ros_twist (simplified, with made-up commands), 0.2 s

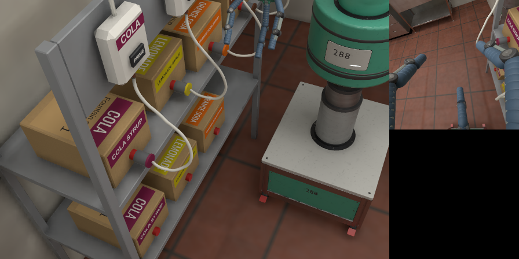R 588 -177 1209, 81 12 -58, 35 -88 32, 113. Camera 1403 135 1933, -55 -34 -76, -45 89 -7

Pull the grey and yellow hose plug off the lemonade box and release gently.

twist: {linear: {x: 0.000, y: -0.015, z: -0.094}, angular: {x: -0.21, y: 0.30, z: -0.15}}
gripper: {position: 0.090}
